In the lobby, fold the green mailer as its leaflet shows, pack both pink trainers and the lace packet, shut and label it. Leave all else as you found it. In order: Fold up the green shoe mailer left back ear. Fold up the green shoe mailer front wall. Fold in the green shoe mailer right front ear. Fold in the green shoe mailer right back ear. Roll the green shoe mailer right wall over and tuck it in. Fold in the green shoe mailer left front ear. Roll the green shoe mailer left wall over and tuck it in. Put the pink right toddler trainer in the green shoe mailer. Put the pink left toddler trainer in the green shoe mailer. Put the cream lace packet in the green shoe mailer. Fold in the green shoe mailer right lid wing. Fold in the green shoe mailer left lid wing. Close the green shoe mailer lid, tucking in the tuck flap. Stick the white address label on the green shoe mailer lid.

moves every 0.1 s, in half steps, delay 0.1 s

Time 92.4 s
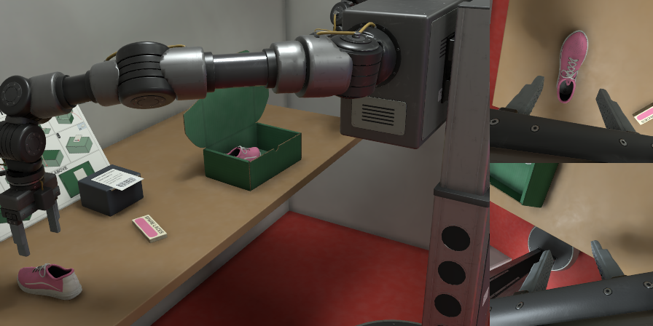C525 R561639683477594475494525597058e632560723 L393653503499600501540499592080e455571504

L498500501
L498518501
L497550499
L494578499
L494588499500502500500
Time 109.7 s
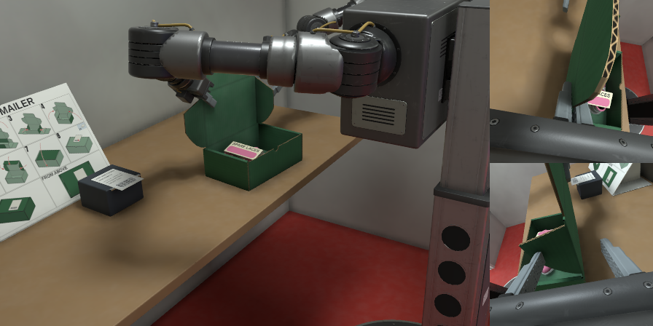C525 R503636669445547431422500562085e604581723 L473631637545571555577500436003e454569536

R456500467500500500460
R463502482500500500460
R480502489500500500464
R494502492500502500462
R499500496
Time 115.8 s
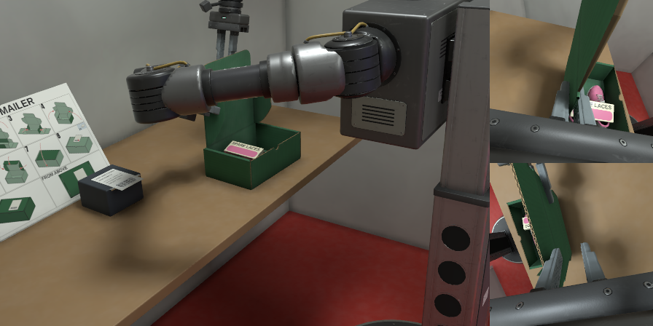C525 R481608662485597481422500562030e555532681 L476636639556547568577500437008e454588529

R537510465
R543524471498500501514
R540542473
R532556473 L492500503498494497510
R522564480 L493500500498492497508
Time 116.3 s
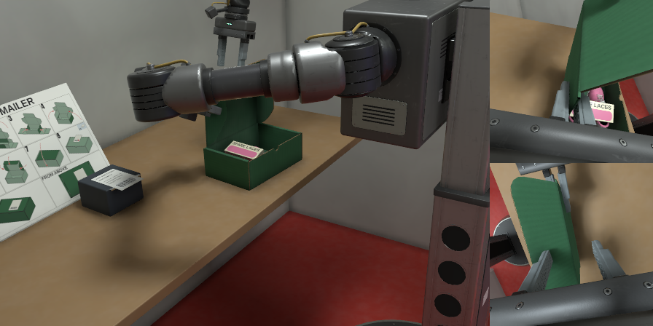C525 R487611652484597482422498563061e557533684 L476636638557547567576501435008e454588529

R512562489498498497490 L496500498499494498523
R507556495490496490500 L502500489
R503546498487496485500 L504500478500498500537
R500530500489496488500 L497500461
L488498447500500500526e497490453
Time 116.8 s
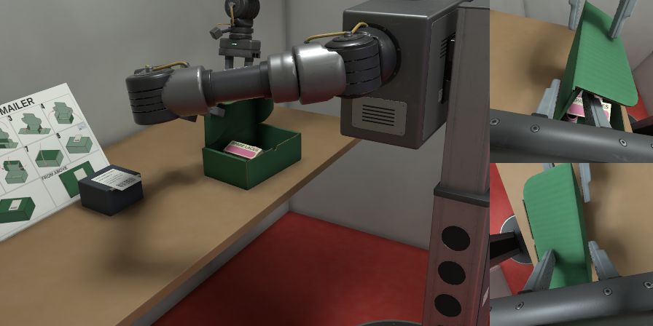C525 R491624648491597477421507561052e555541687 L476636636555547568578500437042e454588526

L476498441e499486450
L464498440e502486450
L446500428e505486443
L436500421e505486443
L441502429e505486455
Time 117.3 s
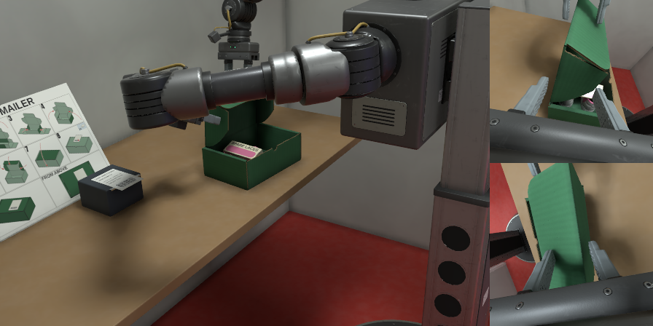C525 R491626648493596475421510560052e554543687 L469636621555547569578501437068e454585513

L457500447e506486469
R498504501500500500500 L476500473
L492500491499500498500
hold
hold
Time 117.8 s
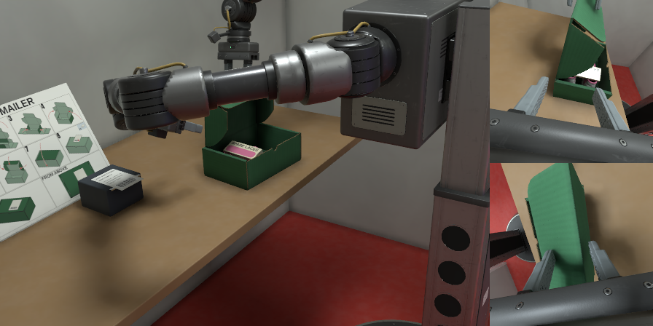C525 R491626648494596475421511560052e553542687 L460636609556547569578500437068e455583506

hold
R514512495501504502500 L493504490504488485497
R530522487501506502505 L487508477507476468494
R542534476500506500500 L480512468508468458500
R543542468502502499512 L481508469509466457497
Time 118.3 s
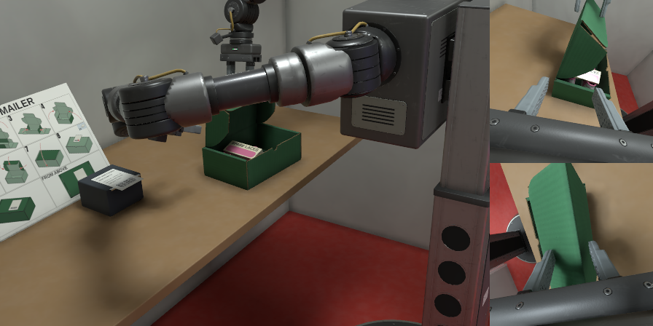C525 R493627647493597475422510562052e555543688 L459637608554540574582493443062e456587502

R542552469507502500500 L481508472509466460500
R538558471514502503509 L480508470509466460497
R535562476517502503500 L478508469510468459500
R526560482516502501509 L478510469509468457497
R516558489513502501500 L477512470509468457500
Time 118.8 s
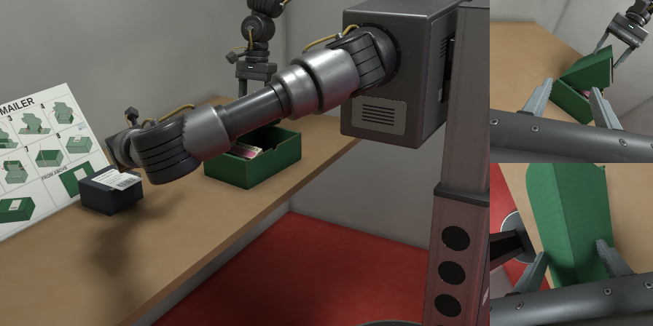C525 R503639639491598483423504564074e553548689 L454639600541517590588466466056e464601487

R508552494511502502509e478522481 L475512471508466458496
R504546499508500502500e481518484 L477512470509466460500
R501538502508500502497 L476510468509466460497
R503530501508500502500 L475512467510468459500
R504524499509502503495 L473514468510468459497
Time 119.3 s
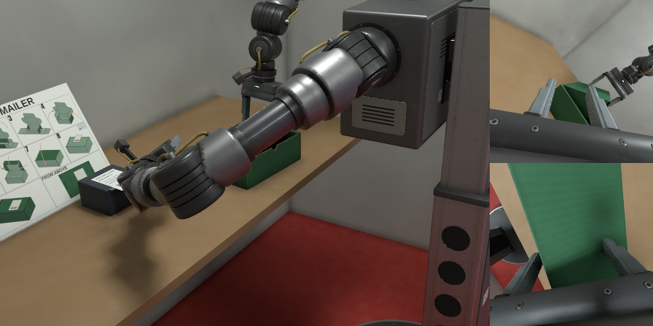C525 R505650638489599492424496565092e548553685 L448641592517499599577438487046e473611476

R506520498508502504500 L473516468510466459500
R508516497507502503513 L476514468509466460497
R508512494506500498500 L476514465509468460500
R513512491505500494522 L476516465508468458497
R512512489505500494500 L473518465508468458500
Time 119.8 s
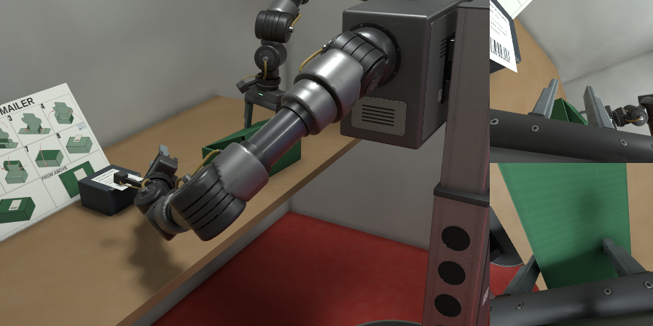C525 R506654637485599500425489565098e545554681 L441645583487491599552415499040e481616468

R512516489504500495500 L473518465509466460496
R510520490 L475516464509466460500
R508522494 L478518464509468460497e514502485
R507520495498500497500 L477518463509468460500
R505520497 L478518464507470461500
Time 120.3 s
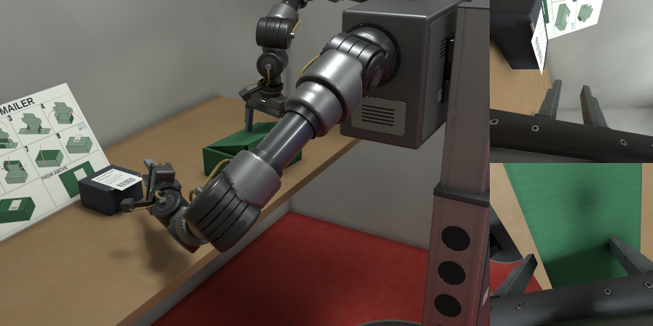C525 R509657635488599504425488565110e542556677 L435649574457494590519402503030e487618464

R503518498 L487510477505480475500
R502516499 L496504491503490491500
R502512499
R502508499 L501500502500500500500
R502506499
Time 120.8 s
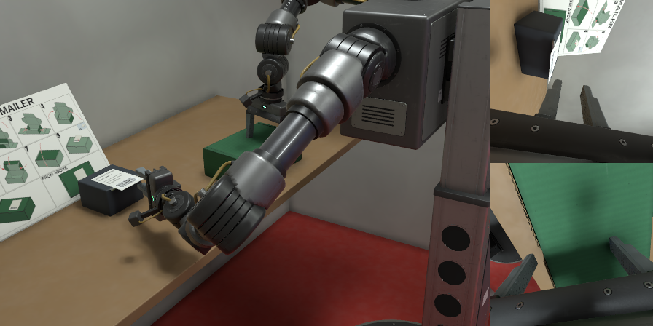C525 R509661634489599504425489565110e541559677 L432651569443500582500400500030e488618462

R501496502499500498493 L500500500
R503458508
R501416519498500497472
R503412537497500495500
R506436554497500492471
